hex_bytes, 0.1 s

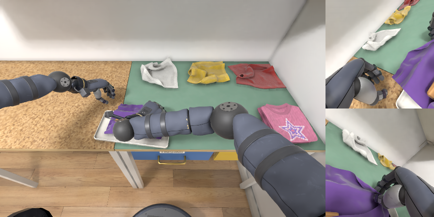R -38 569 411, 25 91 34, 45 -42 79, 4, tips 15 38 125, 21 57 126, 4 57 125, -13 58 122, -27 61 109. L -250 548 486, 18 98 2, -56 12 -82, 20, tips 15 -29 124, 21 -64 125, 4 -64 125, -13 -64 122, -27 -67 109. Base. Head 5 52. Camera 1402, 0 79 62, 100 0 0

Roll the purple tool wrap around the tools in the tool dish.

7F48028008427ED807FFF80181680D8007EE8008007F18008007F18008007F4800800800800800800800CA1800800800800800800800800800800800800800800800800800800800800
